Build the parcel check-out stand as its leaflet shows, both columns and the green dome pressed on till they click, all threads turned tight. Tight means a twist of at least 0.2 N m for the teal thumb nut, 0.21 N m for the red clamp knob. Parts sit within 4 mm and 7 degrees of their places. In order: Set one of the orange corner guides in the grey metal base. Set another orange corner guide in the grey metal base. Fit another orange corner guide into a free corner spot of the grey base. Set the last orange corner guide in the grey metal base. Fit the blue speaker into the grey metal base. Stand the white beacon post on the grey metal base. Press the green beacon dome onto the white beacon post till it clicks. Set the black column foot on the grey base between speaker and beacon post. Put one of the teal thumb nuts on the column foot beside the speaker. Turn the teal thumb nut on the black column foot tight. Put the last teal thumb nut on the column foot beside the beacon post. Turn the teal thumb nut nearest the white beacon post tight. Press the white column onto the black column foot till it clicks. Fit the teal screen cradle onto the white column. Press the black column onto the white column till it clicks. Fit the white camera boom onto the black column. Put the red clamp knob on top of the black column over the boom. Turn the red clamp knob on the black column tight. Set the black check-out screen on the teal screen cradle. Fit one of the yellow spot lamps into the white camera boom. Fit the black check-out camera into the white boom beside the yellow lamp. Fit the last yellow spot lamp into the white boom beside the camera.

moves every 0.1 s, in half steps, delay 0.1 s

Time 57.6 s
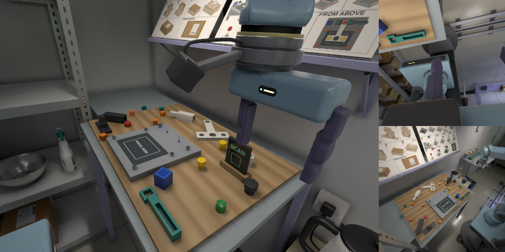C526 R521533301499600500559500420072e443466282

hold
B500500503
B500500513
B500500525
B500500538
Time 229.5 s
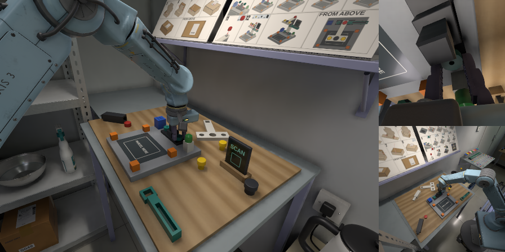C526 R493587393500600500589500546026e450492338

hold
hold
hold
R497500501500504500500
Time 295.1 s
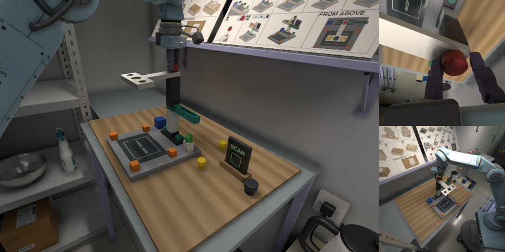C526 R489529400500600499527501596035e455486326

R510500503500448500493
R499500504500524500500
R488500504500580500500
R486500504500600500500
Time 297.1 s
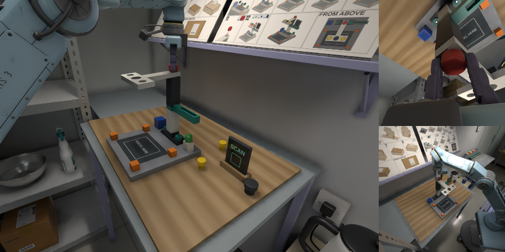C526 R489529408499600499498499400030e447493340

R514498496501608498500
R513498492501608498500
R511498491500608500500
R508498488500610500500
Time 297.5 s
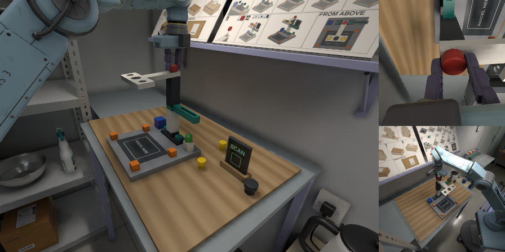C526 R492529407499600499427499432030e446494341

R506498487500608500500
R502498486500606500500
R500498487500600500500
R499498491500562500500
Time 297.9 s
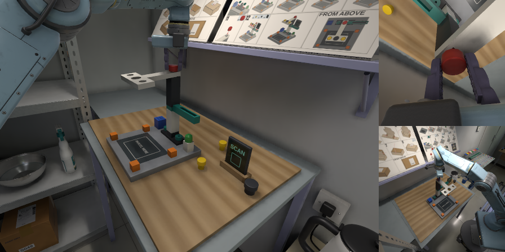C526 R493529404499600500400499507030e443493342

hold
R500498500500504500500
hold
hold
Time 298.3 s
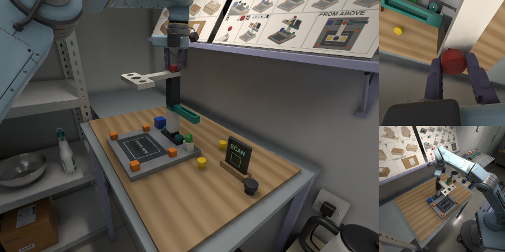C526 R493529403499600500406500534030e441492342

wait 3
R500496500
hold
hold
R503496505500456500506
R506496513500410500500
R504498514500394500500
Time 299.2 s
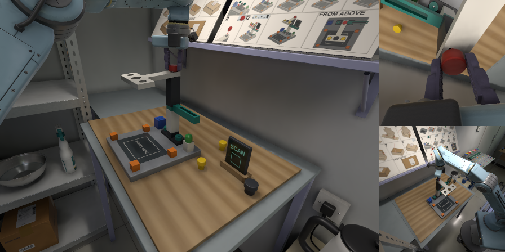C526 R493528403500600500402500522032e442493342

R499502515500394500500
R493500515500392500500
R489502513500392500500
R488502511500392500500
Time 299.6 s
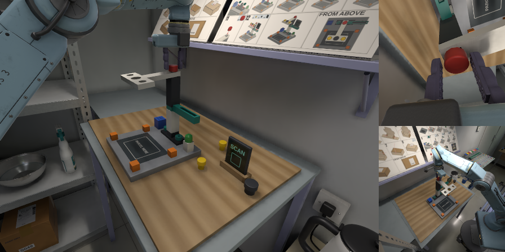C526 R493528407500600500416499445036e447495342

R485500508500390500500
R485500506500388500500
R482500503500388500500
R482500498500388500500
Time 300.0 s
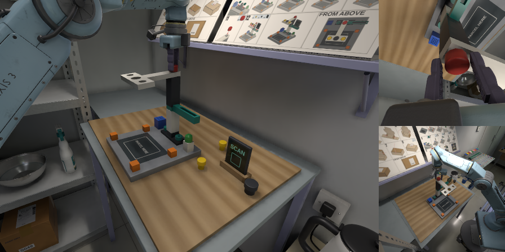C526 R491528408499600500484500401036e448494341

R483500494500386500500
R486500491498386499500
R489498490500388500500
R490500486500388500500
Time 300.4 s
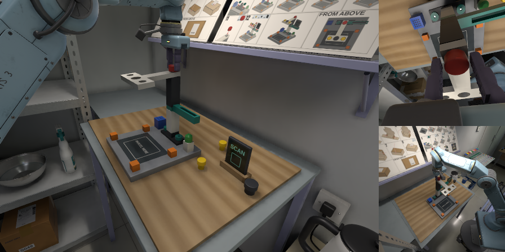C526 R487528407499600499563500423036e448491338

R495500484500392500500
R497500484500394500500
R501500485500392500500
R503498484500392500500
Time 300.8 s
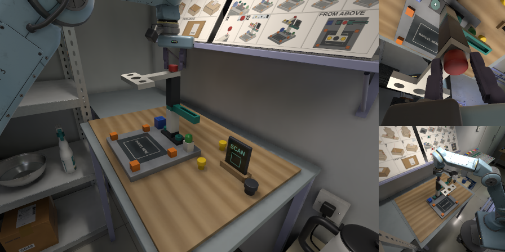C526 R485529404499600499600501494036e449488333

R505500485500394500500
R508500488502396501500
R510500489502396501500
R513500492500400500500
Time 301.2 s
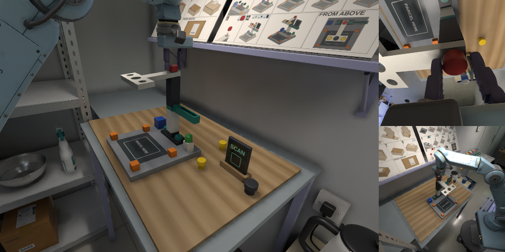C526 R486529401500600499574501567036e452486328

R515500494500402500500
R515500499500400500500
R515498499500402500500e525510495
R508500502500446500492
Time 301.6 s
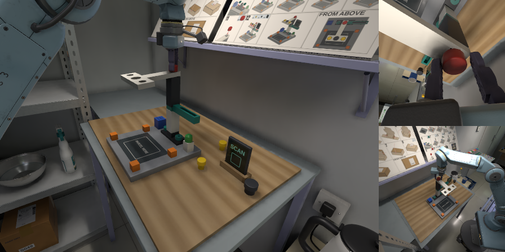C526 R489528400500600499508501600036e455486326

R497502503500524500500
R488500504500580500500
R486500504500600500500
R485500506500604500500
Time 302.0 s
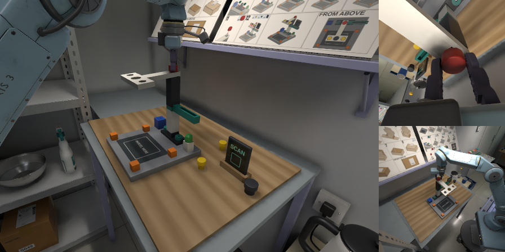C526 R490529400500600499512501599030e456487327

R486500510500606500500
R487500513500604500500
R491500514501604498500
R492500516501606498500
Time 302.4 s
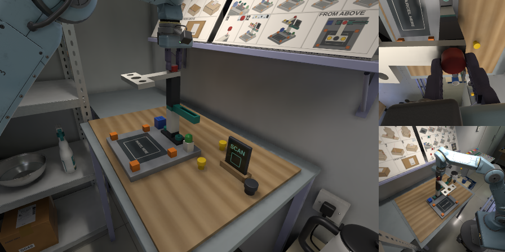C526 R487529401500600499571501570030e452486329

R496500518502610501500
R500498519502608501500
R502500520501608498500
R506500519501612498500
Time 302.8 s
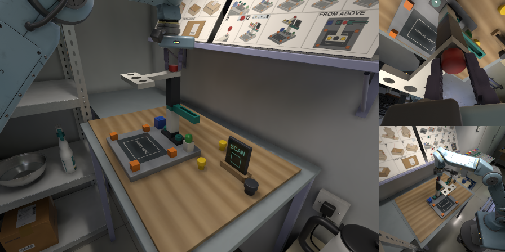C526 R486529404499600499599501489030e449488333

R510498516500612500500
R512498514500614500500
R513498511501614498500
R515498507501614498500
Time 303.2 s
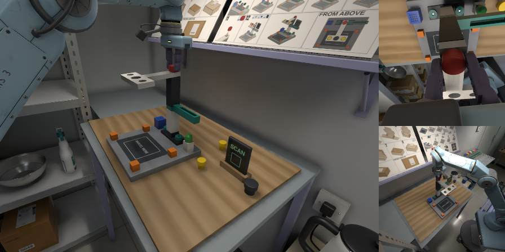C526 R488529407499600499559499419030e448491338

R513498504500614500500
R515498501500614500500
R513498498500610500500
R509498497500608500500
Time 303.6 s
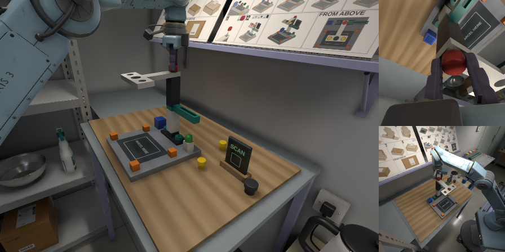C526 R491529407499600499478499402030e447494341

R508498494500610500500
R506498494500610500500e492496498
R505500491500608500500
R505500491500600500500
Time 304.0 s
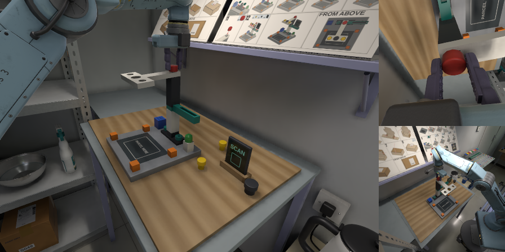C526 R493528406499600499420499440030e446494342

R502500494501574498500
R501500496503548499500
R501500498502538501500
R499500497500538500500
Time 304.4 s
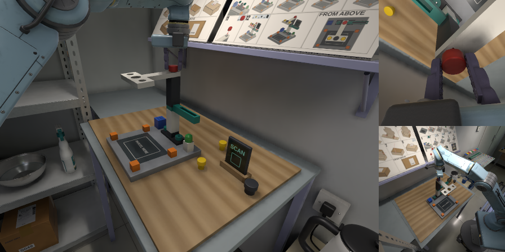C526 R493528404500600499400500498030e443492342

R499500497500536500500
R501500498500536500500
R501500498500528500500
hold
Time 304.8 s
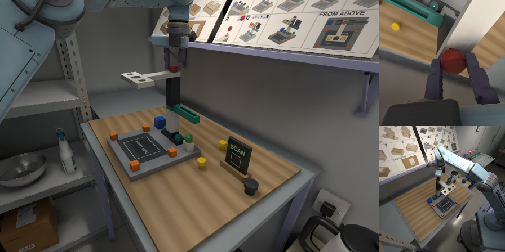C526 R493528403499600499404500528030e441492342

hold
R501500503500494500506
R504500508500458500500
R506500513502418501500
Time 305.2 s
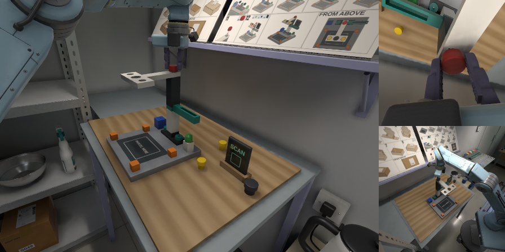C526 R493528403499600499405500532030e441492342

R504500514502398501500
R499498515500394500500
R493500515500394500500
R489502513500394500500
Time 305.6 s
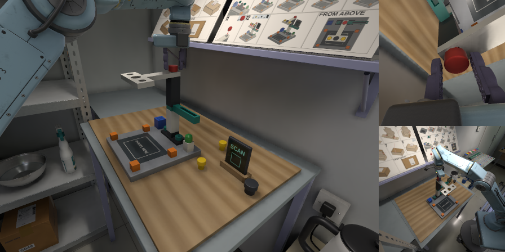C526 R494528406499600500407499464036e446494342

R488500511500392500500
R486500510500390500500
R485500506500388500500
R483498501500388500500
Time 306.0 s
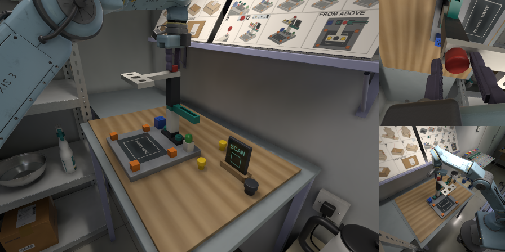C526 R491529408499600499462499407036e448495342

R482500498500390500500
R485500495500388500500
R486500491500388500500
R487500489500388500500
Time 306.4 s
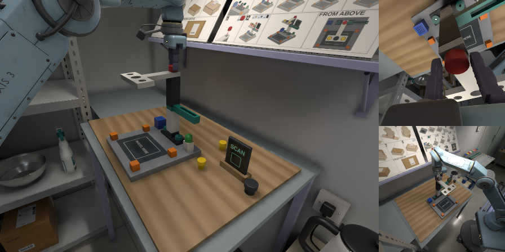C526 R488528408499600499534499406036e448492339

R490500486500388500500
R494500485500390500500
R497498484500392500500
R499498485500394500500
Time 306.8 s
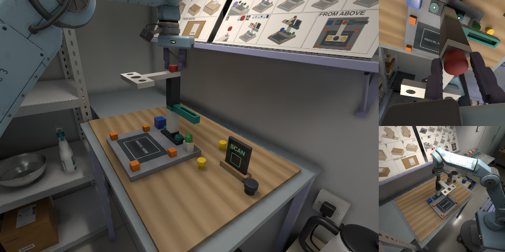C526 R486529405499600499596500473036e449488334

R503500484500392500500
R505500485502394501500
R509500486502396501500
R510500489500398500500
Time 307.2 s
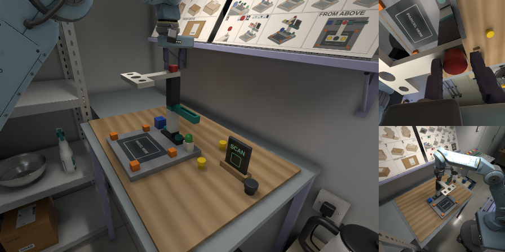C526 R486528402500600499586501550036e451486329

R513500492500400500500
R515500494500402500500
R514500496500402500500e524508491
R515500501500400500500
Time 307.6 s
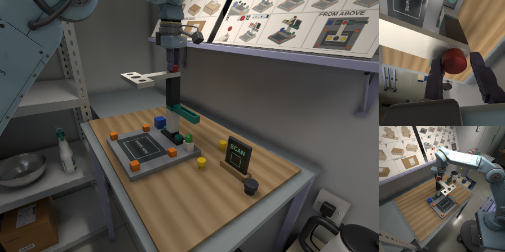C526 R489528400500600499529501596036e454486327

R510500503500438500492
R497500503500516500500
R489500503500576500500
R486500504500598500500
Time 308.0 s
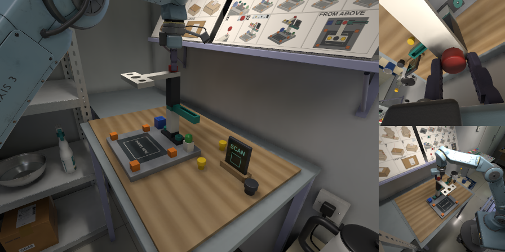C526 R490528400500600499493501600030e457487326

R487500506500602500500
R487500508500604500500
R490500511500604500500
R491500514501604498500
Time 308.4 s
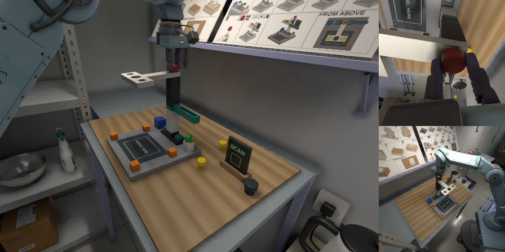C526 R488528401500600499563501578030e453486328

R492500516501606498500
R496500518501608498500
R500500519502608501500
R503500518502608501500
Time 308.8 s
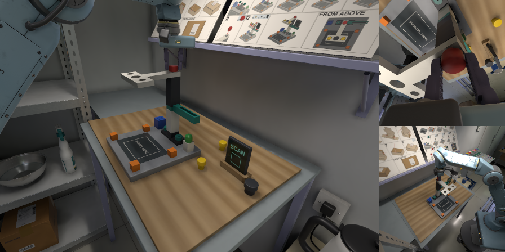C526 R486528403500600498599501511030e450487332

R505500516501610498500
R510500516501612498500
R512500514500612500500
R513500513500614500500
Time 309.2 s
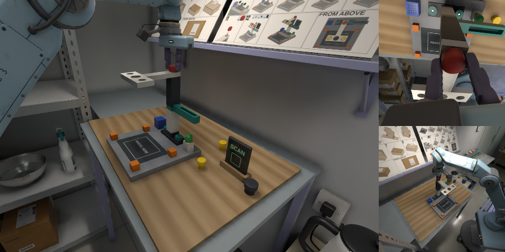C526 R487528406499600499576500434030e448490336

R516500509501614498500
R515500505501612498500
R515500501500612500500
R513500498500612500500
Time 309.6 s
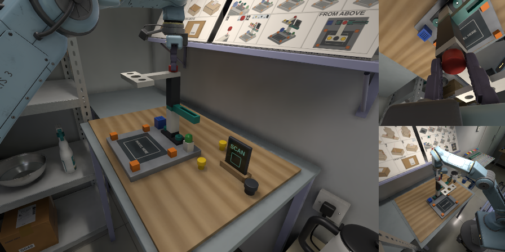C526 R490529408500600499501499400030e447493340

R512500496500608500500
R511500493500608500500
R509500492500608500500e496498499
R507498492500608500500
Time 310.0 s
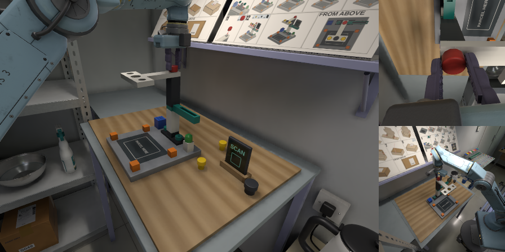C526 R492529406499600499428499431030e446494342

R506498489500608500500
R502498488500608500500
R499498489502602501500
R500498494501568498500
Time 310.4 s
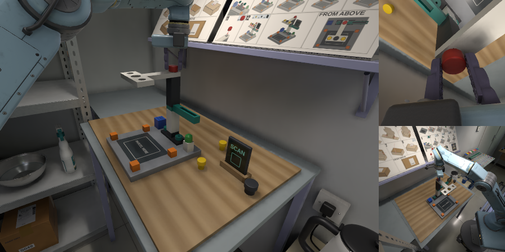C526 R493528404499600499400499504030e443493342

R501498498500526500500
hold
hold
R504500508501454498506
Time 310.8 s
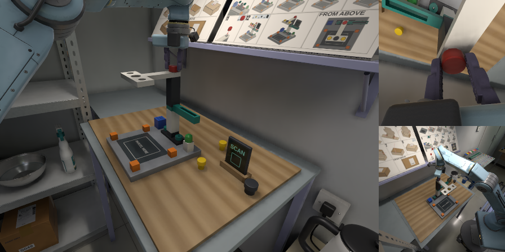C526 R493528403499600499406499534030e441492342

R506500515500410500500
R505500516500392500500
R499500515502392501500
R493498515500394500500
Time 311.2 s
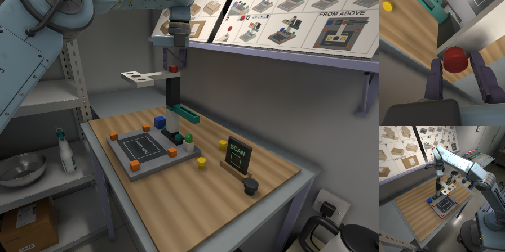C526 R494529405499600499402499482036e445494342

R491500514500392500500
R488502511500392500500
R485500506500390500500
R484500505500386500500
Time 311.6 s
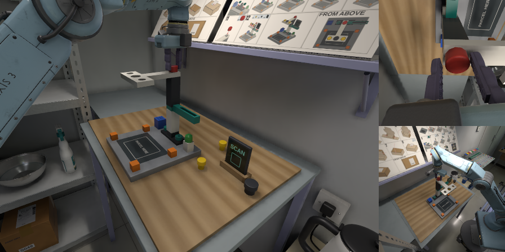C526 R492529408499600500445499417036e448495342

R484500503500388500500
R484498499500388500500
R485500495500388500500
R484500492500388500500
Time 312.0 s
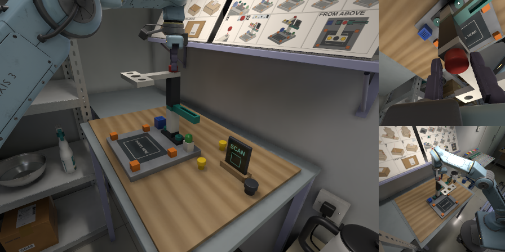C526 R489528408499600499515499401036e448493340

R487498489500388500500
R490500486500388500500
R494502485500390500500
R495498482501390498500
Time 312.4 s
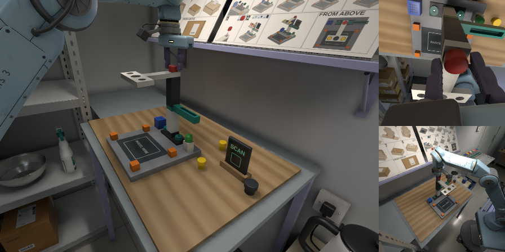C526 R486529406499600499589500454036e449489335

R499498483500392500500
R503500484500392500500
R508502488500394500500
R508500488500396500500
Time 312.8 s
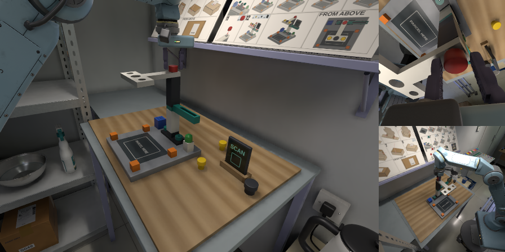C526 R486529403500600499594501534036e450486330

R510500489500398500500
R514500490500400500500
R513498494502402501500
R513500498500402500500
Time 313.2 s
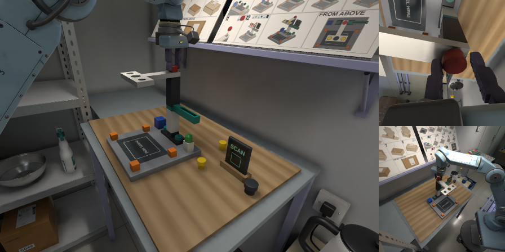C526 R488528400500600499543501590036e454486327

R515500501500402500500
R510500503500448500492
R499500502500524500500e504504501
R488500504500580500500
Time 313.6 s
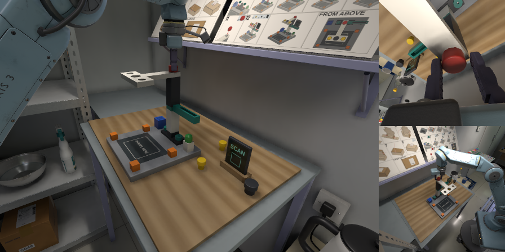C526 R491528400500600500484500599036e457487326

R486500504500600500500
R485500506500602500500
R487500508500602500500
R490500511500604500500
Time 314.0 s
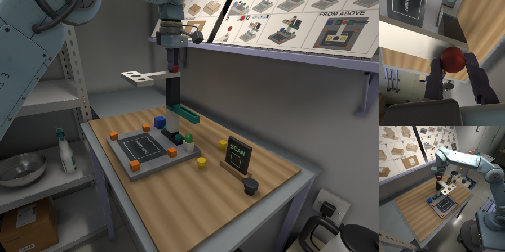C526 R488528401500600499548501588029e454486327

R491500514500604500500
R492500516500606500500
R496500518500608500500
R500500519501608498500
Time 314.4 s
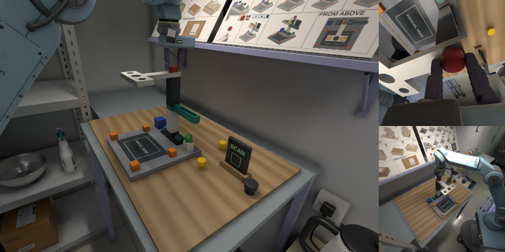C526 R486528403500600498596501528029e451487331

R503500518501608498500
R506500519503610499500
R510500516502612501500
R512500514500612500500
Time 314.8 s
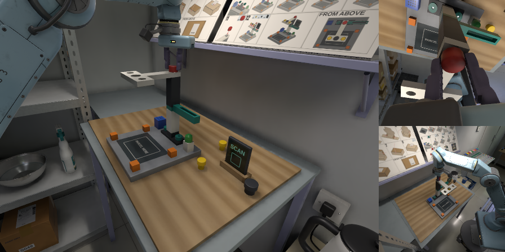C526 R486528406499600499586500449030e448489335

R513500511500612500500
R515500507501614498500
R515500505500614500500
R516500503500612500500
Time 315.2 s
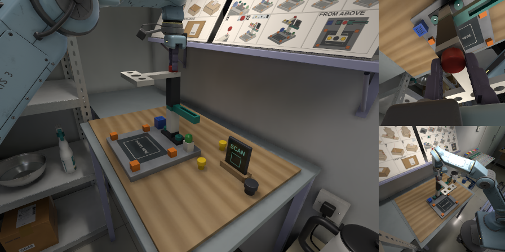C526 R489528408499600499520499402029e447492339

R515500499500610500500
R514500496500610500500
R513500494500606500500
R509500490501608498500
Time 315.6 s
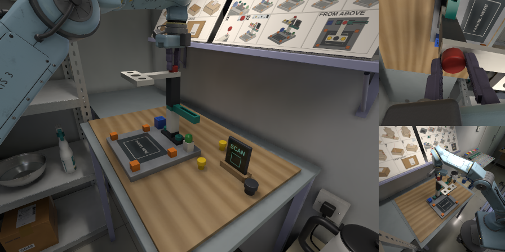C526 R492528407499600499441499419030e447494342

R508500490501608498500e488490498
R506500489500608500500
R502500488500608500500
R499500489500602500500
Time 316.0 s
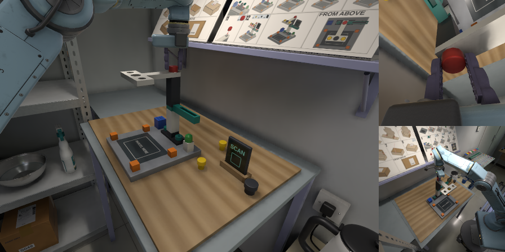C526 R493528405499600499401499486030e444493342

R500500494500564500500
hold
hold
hold
